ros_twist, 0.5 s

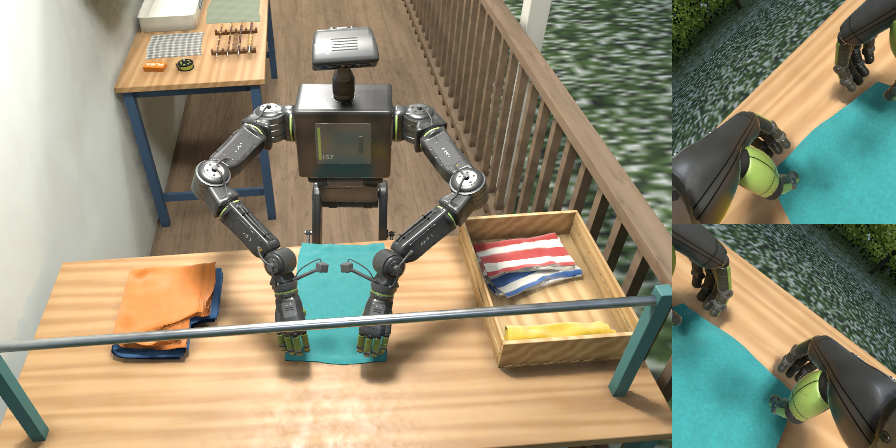R 619 -86 856, -5 10 -99, 98 19 -3, 34, tips 15 22 124, 21 71 125, 4 71 125, -12 72 122, -28 73 109. L 617 75 856, -6 -11 -99, -98 19 4, 33, tips 15 -23 124, 21 -71 125, 4 -71 126, -13 -72 122, -28 -74 109. Base. Camera 1587 90 2119, -75 -6 -66, -6 100 -3

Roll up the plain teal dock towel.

right_twist: {linear: {x: 0.029, y: 0.006, z: -0.063}, angular: {x: 0.01, y: -0.04, z: 0.00}}
right_gripper: {position: 0.034}
right_thumb: {thumb_x: 0.000, thumb_y: 0.000, thumb_z: 0.000}
right_index: {index_x: 0.000, index_y: 0.000, index_z: 0.000}
right_middle: {middle_x: 0.000, middle_y: 0.000, middle_z: 0.000}
right_ring: {ring_x: 0.000, ring_y: 0.000, ring_z: 0.000}
right_little: {little_x: 0.000, little_y: 0.000, little_z: 0.000}
left_twist: {linear: {x: 0.031, y: 0.001, z: -0.061}, angular: {x: 0.01, y: -0.04, z: 0.00}}
left_gripper: {position: 0.033}
left_thumb: {thumb_x: 0.000, thumb_y: 0.000, thumb_z: 0.000}
left_index: {index_x: 0.000, index_y: 0.000, index_z: 0.000}
left_middle: {middle_x: 0.000, middle_y: 0.000, middle_z: 0.000}
left_ring: {ring_x: 0.000, ring_y: 0.000, ring_z: 0.000}
left_little: {little_x: 0.000, little_y: 0.000, little_z: 0.000}
cmd_vel: {linear: {x: 0.000, y: 0.000}, angular: {z: 0.000}}
